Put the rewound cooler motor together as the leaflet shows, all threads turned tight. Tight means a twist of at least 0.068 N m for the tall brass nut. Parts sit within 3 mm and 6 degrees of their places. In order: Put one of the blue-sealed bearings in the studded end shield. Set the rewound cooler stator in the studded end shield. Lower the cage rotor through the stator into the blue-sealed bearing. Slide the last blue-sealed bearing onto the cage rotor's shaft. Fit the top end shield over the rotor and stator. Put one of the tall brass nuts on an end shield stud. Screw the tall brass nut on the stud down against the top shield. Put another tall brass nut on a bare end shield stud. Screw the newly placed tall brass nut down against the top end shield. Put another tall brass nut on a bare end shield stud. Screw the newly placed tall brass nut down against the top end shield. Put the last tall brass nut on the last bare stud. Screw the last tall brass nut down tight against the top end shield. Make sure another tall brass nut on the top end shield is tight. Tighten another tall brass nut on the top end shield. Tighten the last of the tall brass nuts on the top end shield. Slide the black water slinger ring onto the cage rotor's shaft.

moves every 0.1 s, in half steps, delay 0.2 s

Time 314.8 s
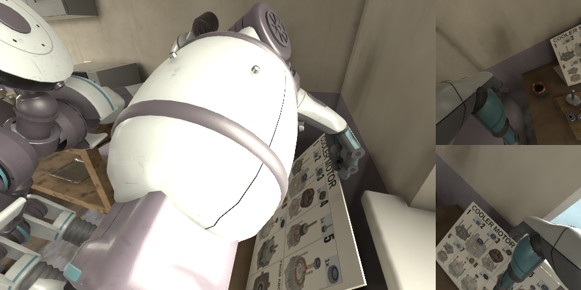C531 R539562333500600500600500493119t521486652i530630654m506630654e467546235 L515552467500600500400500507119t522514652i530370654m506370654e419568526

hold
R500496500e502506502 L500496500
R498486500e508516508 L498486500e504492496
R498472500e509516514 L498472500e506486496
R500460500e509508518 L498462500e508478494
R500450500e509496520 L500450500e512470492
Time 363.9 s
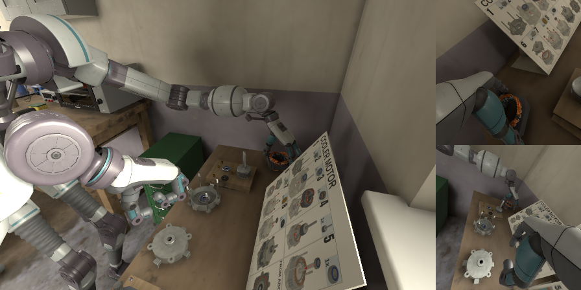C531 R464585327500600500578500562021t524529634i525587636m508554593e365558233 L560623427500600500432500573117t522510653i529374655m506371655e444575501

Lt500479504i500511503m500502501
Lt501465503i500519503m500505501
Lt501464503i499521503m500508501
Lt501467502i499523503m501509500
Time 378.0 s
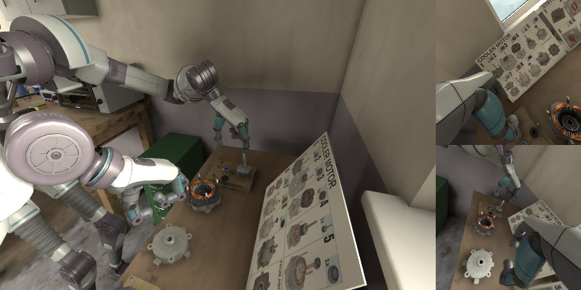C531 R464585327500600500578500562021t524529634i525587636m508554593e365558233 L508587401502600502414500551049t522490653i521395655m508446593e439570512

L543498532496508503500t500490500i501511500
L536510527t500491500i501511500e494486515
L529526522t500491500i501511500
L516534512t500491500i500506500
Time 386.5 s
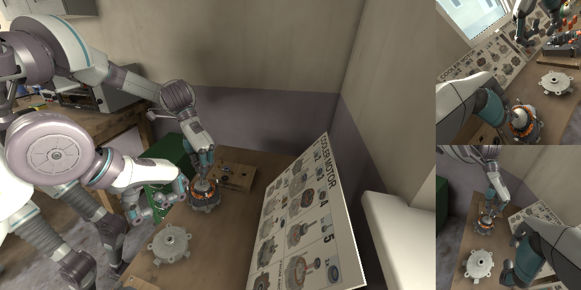C531 R464585327500600500578500562021t524529634i525587636m508554593e365558233 L481598380501600497431503572000t521455653i525430655m509445579e435579508

L500508498
L500508498
L500508500
L500508500
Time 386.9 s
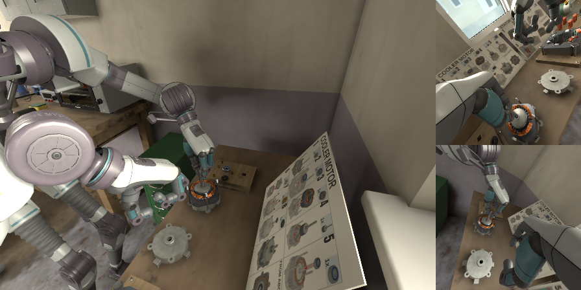C531 R464585327500600500578500562021t524529634i525587636m508554593e365558233 L481601380501600497431503572000t521455653i525430655m509445579e434580508

L498508500
L498508500
L498508500
L500506500
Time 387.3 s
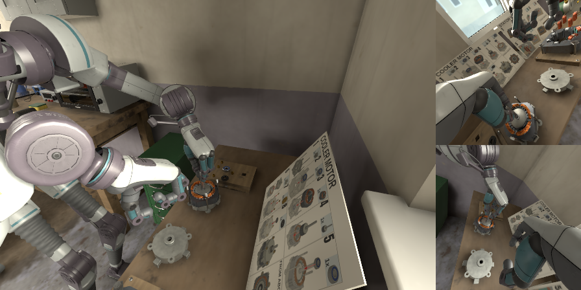C531 R464585327500600500578500562021t524529634i525587636m508554593e365558233 L481604380501600498431503572000t521455653i525430655m509445579e433581508

hold
hold
L500496500
hold
hold
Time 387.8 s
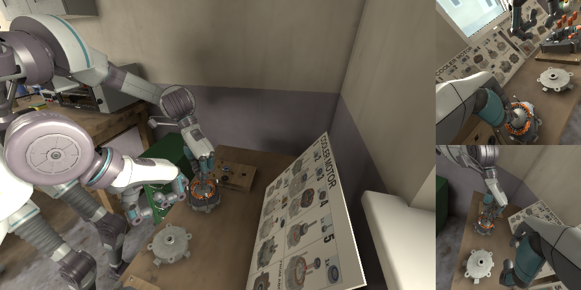C531 R464585327500600500578500562021t524529634i525587636m508554593e365558233 L481604380501600497431503572000t521455653i525430655m509445579e433581508

hold
hold
hold
L500500500t506481493i503521492
Lt505491498i501505499m500500501
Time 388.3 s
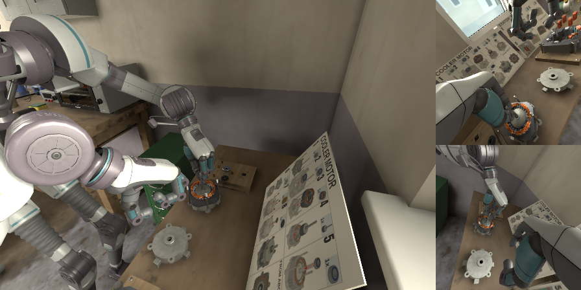C531 R464585327500600500578500562021t524529634i525587636m508554593e365558233 L481604380501600497431503572000t521455653i525430655m509445579e433581508

Lt503514503i498477503m500502504
Lt500534504i497453501m500501509
Lt497551500i498449498m500501510
Lt499538497m500500508
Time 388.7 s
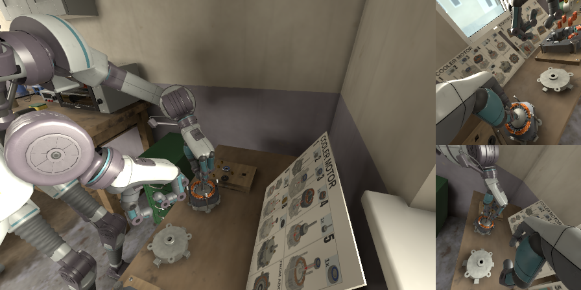C531 R464585327500600500578500562021t524529634i525587636m508554593e365558233 L481604380501600497431503572009t524461655i523417658m509446581e433581508

Lt500527495i500484496m500499506
hold
hold
hold
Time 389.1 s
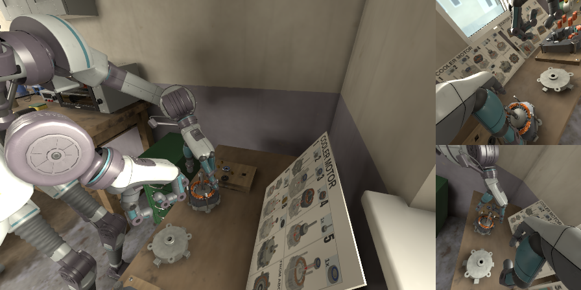C531 R464585327500600500578500562021t524529634i525587636m508554593e365558233 L481604380501600497431503572080t522509653i522372653m509446592e433581508

hold
L500482502
L503466506500498500500t500494502i500502501
L508468513500490500500t500490501i500505501
L511488519500482500500t500488501i500509501
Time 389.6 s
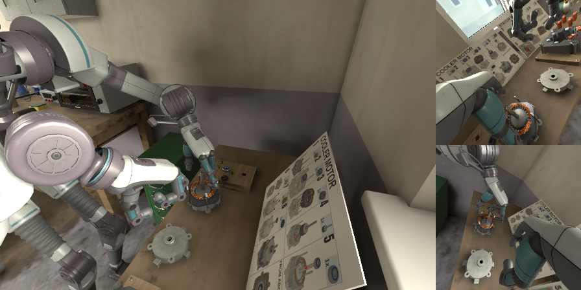C531 R464585327500600500578500562021t524529634i525587636m508554593e365558233 L481602381501600497431503572085t522513652i522372653m509445593e433581508

L516504528500474502500t500489500i500510501
L519512534500468502500t500490500i500510500
L522516537502466502500t500489500i500510500
L521516535502466502500t500490499i500510500
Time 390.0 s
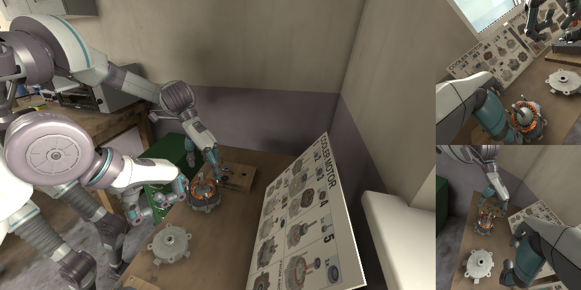C531 R464585327500600500578500562021t524529634i525587636m508554593e365558233 L483600384501600497423502564067t522500653i522381655m509445593e433580509

L522514537502468502500t500490493i499510496
L522516537502468502500t501489486i500510491
L522514537502468500500t502491484i502509486
L519516536502466500500t502494488i503509485
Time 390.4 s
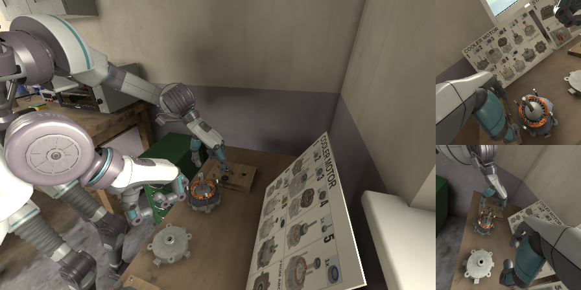C531 R464585327500600500578500562021t524529634i525587636m508554593e365558233 L488603393499600498409500541043t522484649i521398652m509445593e430582511

L520516538502466502500t501494493i503509490e494504503
L522516537502468502500t500494497i501503496
L522514537502468502500t500497498i501503499
L522514537502468502500
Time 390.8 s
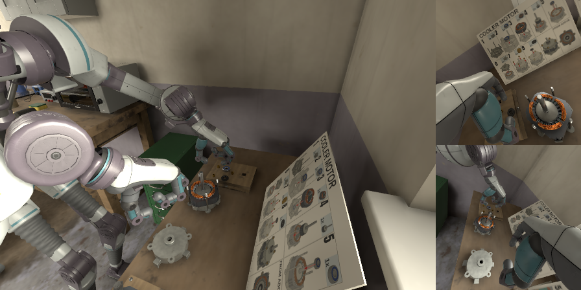C531 R464585327500600500578500562021t524529634i525587636m508554593e365558233 L492606401498600498402499519026t524475634i525410636m509445593e428583511

L522516537502466502500i500502500
L522516537502466500500i500501500
L521516535502468500500t500498500i500503499m500500498
L519514536502468502500t500499500i500501500m499500500
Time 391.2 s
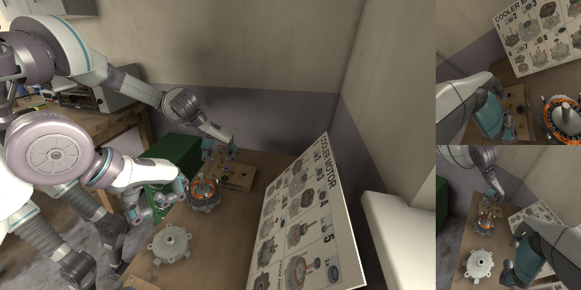C531 R464585327500600500578500562021t524529634i525587636m508554593e365558233 L496609407497600499400497498024t524473633i525412635m509445593e427585511

L514510526502468502500
L511510517502470502500i500499500m500500501
L511522517502480500500i500499500e499508492
L513538522502490500500e489500510
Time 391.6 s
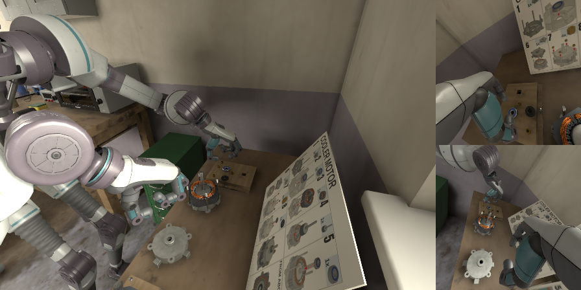C531 R464585327500600500578500562021t524529634i525587636m508554593e365558233 L500612415497600498404496473022t524472633i525413635m508445593e426588509

L509544521
L503538510
L500522500
hold
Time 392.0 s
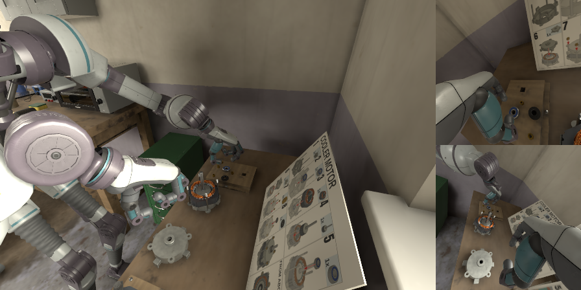C531 R464585327500600500578500562021t524529634i525587636m508554593e365558233 L502619418496600499406496466022t524472633i525413635m509445593e424589509

hold
hold
hold
L500504502
L500510502
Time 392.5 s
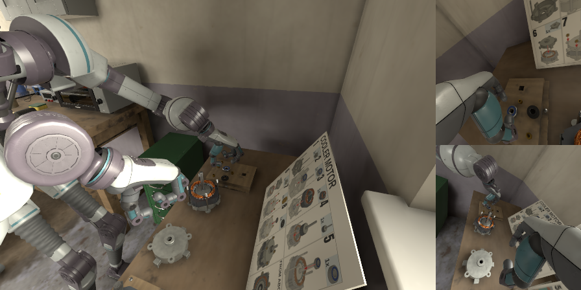C531 R464585327500600500578500562021t524529634i525587636m508554593e365558233 L502621418497600499406496466022t524472633i525413635m509445593e423590509

L500512502
L500512500498500500500
L502512500
L500512500
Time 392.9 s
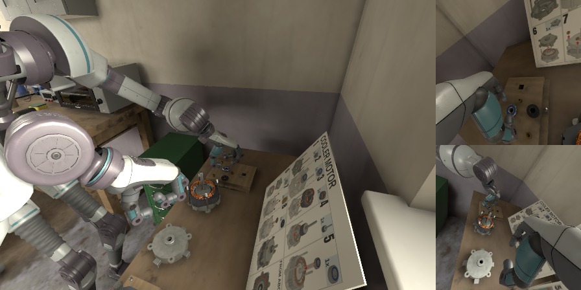C531 R464585327500600500578500562021t524529634i525587636m508554593e365558233 L502623418496600499406496466022t524472633i525413635m509445593e423590509

L500512500
L500512500
L500510500
L500506500
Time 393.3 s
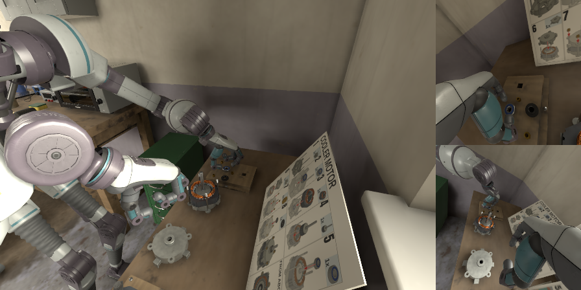C531 R464585327500600500578500562021t524529634i525587636m508554593e365558233 L502625418496600498406496466022t524472633i525413635m509445593e422591509

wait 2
Lt500499500i500501500
Lt500496500i501504500
Lt500495500i501505500
Li501505500
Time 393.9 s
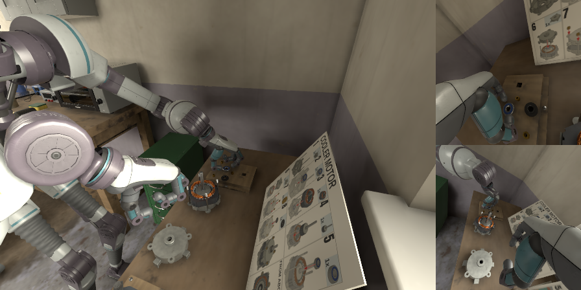C531 R464585327500600500578500562021t524529634i525587636m508554593e365558233 L502626418496600498406496466022t524471633i525413635m509445593e421591509

Li500505500
Lt500498500i500505500
Lt500498500i500505500
Lt500501500i500501500
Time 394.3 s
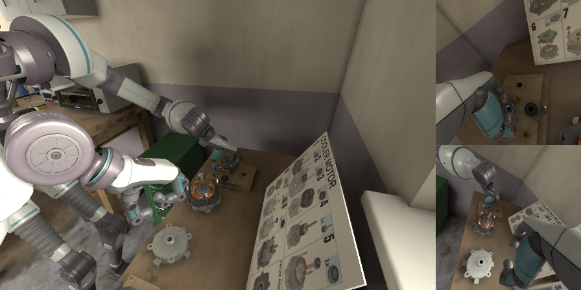C531 R464585327500600500578500562021t524529634i525587636m508554593e365558233 L502626418496600498406496466015t524467633i526418635m509445593e421591509

Lt500496498i501504498m500500498
Lt501492497i502507496m500501496
Lt501489496i502509496
Lm500500496
Lt500489495i501512495m500500496
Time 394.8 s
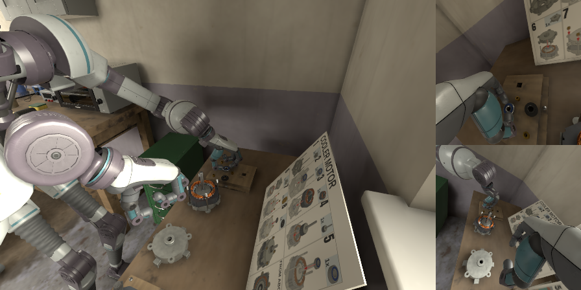C531 R464585327500600500578500562021t524529634i525587636m508554593e365558233 L502626418496600498406496466013t524466633i526421635m509445592e421591509

Lm500500496
Lm500500496
hold
L500498500m500500496
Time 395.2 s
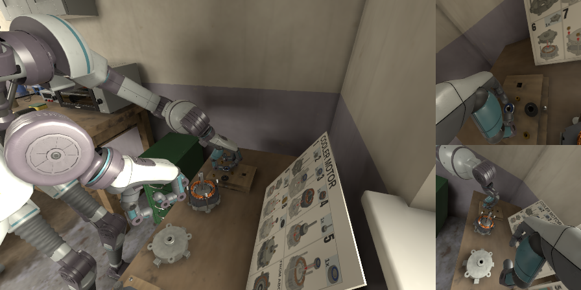C531 R464585327500600500578500562021t524529634i525587636m508554593e365558233 L502626418496600498406496466012t525466633i526421635m509446586e421591509

L500494500
L500488500m500499497
L500480500
L500468498
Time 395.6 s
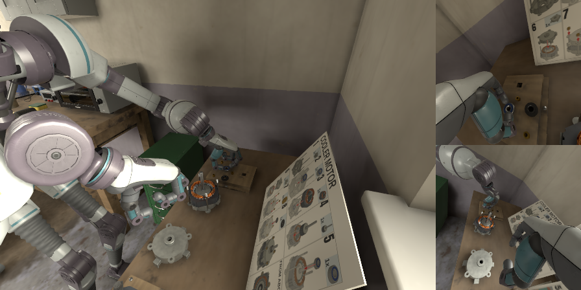C531 R464585327500600500578500562021t524529634i525587636m508554593e365558233 L502626418496600498406496466012t524466633i526421636m509446581e421591509

L497456496e518486497
L494448485500502500500e523488493
L486444474500506502500e526492484
L483458470500518502500e519492491
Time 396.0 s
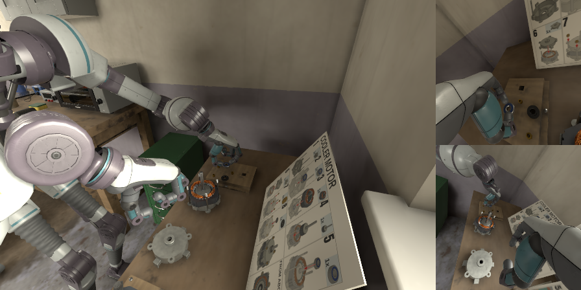C531 R464585327500600500578500562021t524529634i525587636m508554593e365558233 L502621418496600498406496466012t524466633i526421636m509445580e423590509

L488472475500530500500e510482511
L486482474500536500500e504480516
L480476462500538500500e509484509
L475472453500538500500
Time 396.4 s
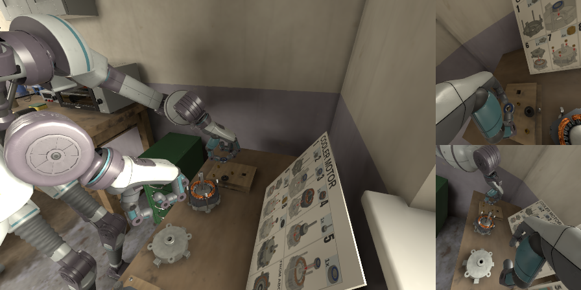C531 R464585327500600500578500562021t524529634i525587636m508554593e365558233 L499611413496600499403496477012t524465633i526421636m509445580e427587508

L472472449498540502500
L475470451498540500500
L475472453498538500500
L475472453498538500500
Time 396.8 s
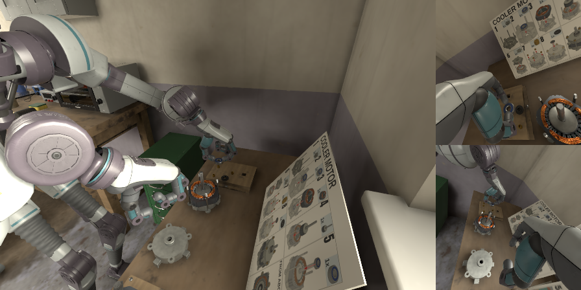C531 R464585327500600500578500562021t524529634i525587636m508554593e365558233 L495606404496600500400496504012t524465633i526421636m509445580e429585509

L475470451498538502500
L475470451500538502500
L475472451500538500500
L475472453498538500500
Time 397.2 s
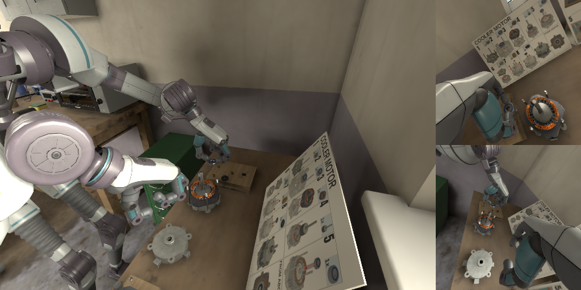C531 R464585327500600500578500562021t524529634i525587636m508554593e365558233 L490601396496600501404496528012t524465633i526421636m509445580e433583507

L476474457498538502500e522486487
L481482464498532502500e519488489
L486494474498522500500
L491512483498512500500
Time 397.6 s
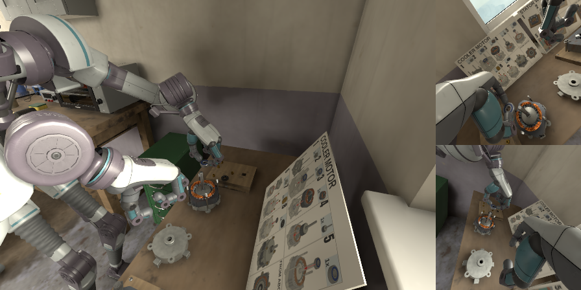C531 R464585327500600500578500562021t524529634i525587636m508554593e365558233 L485595386497600502415496553012t524465633i526421636m509445580e438581503

L497522490
L497520496
L498510500
hold
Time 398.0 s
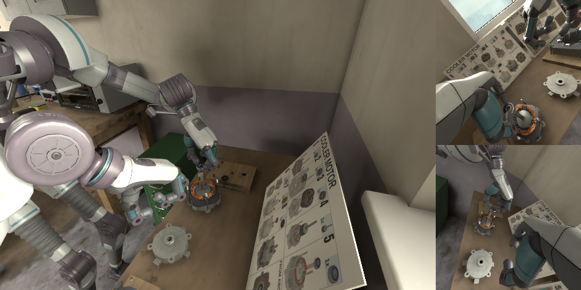C531 R464585327500600500578500562021t524529634i525587636m508554593e365558233 L482596381497600503424496564012t524465633i526421636m509445580e439581502

hold
hold
L500504500
L500508500498500500500
L500512502496500501500
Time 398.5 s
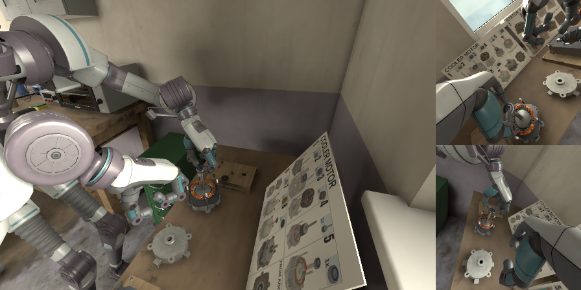C531 R464585327500600500578500562021t524529634i525587636m508554593e365558233 L482597381497600502424496564012t524465633i526421636m509445580e438582502

L498512502496500501500
L498512502
L500512500
L500512500
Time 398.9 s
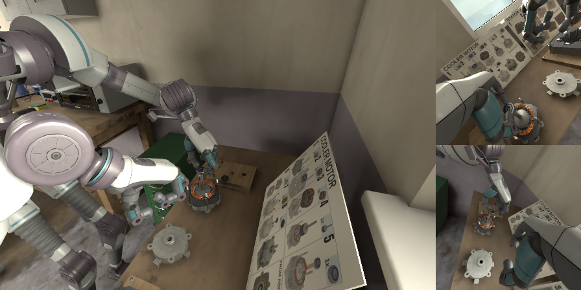C531 R464585327500600500578500562021t524529634i525587636m508554593e365558233 L482599381497600500424497564012t524465633i526421636m509445580e436583503

L500512500
L500512500
L500512500
L500512500
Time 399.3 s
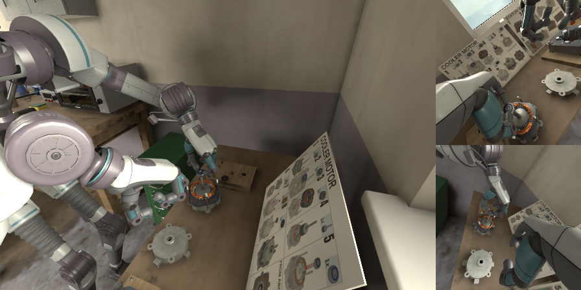C531 R464585327500600500578500562021t524529634i525587636m508554593e365558233 L482601381496600500424497564012t524465633i526421636m509445580e435583504

L500512500
L500512500
L500512500
L500512500
